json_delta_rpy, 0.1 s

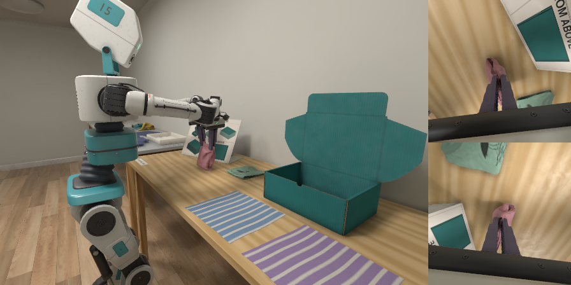R 555 -17 132, 3 17 -98, -99 -12 -5, 8. L 553 84 137, 4 -17 -98, 99 -10 5, 8. Base. Camera -80 -1043 405, 52 83 -20, 84 -54 0

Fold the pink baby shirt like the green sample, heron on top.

{"right": {"grip": 0.05}, "left": {"grip": 0.05}, "base": {"forward": -11.9, "left": 0.0, "turn_left": 0.0}}
